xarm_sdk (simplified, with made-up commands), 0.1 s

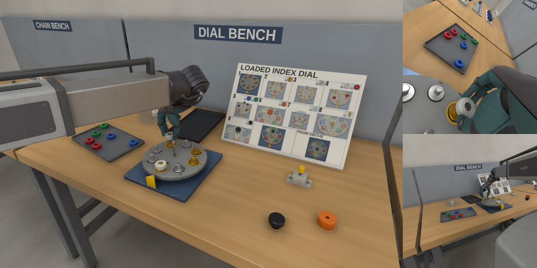R 699 -126 88, 0 0 -100, 22 98 0, 28, tips 16 27 122, 24 70 122, 6 70 123, -8 29 67, -17 31 59. Base. Camera 138 -590 494, 74 45 -50, 50 -86 -3
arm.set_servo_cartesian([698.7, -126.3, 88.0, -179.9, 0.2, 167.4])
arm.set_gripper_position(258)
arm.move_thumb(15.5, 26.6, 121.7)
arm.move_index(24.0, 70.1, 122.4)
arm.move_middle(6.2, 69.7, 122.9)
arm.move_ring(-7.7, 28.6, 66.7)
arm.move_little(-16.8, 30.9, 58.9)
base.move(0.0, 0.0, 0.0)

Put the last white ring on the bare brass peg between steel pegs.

arm.set_servo_cartesian([698.6, -125.9, 81.9, -179.9, 0.2, 167.5])
arm.set_gripper_position(124)
arm.move_thumb(16.2, 33.3, 120.5)
arm.move_index(23.7, 67.8, 122.1)
arm.move_middle(6.2, 65.3, 121.7)
arm.move_ring(-7.8, 28.6, 65.5)
arm.move_little(-16.2, 31.0, 59.6)
